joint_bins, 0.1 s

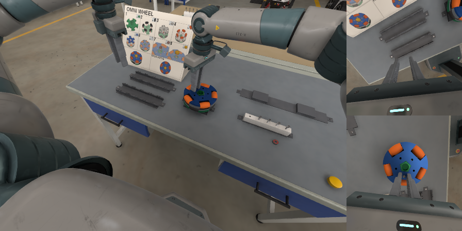R joints 101 -7 -102 71 -75 81 6, 600 166 93, 0 0 -100, -94 34 0, 17. L joints 113 73 -99 108 100 -100 18, 510 475 184, 0 0 -100, -30 -95 0, 35. Torso joints 608. Base. Camera 122 37 524, 54 27 -80, 45 -89 0

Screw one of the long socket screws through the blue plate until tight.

126 128 131 128 125 130 87 34 128 128 128 128 128 128 128 69 128 128 128 128
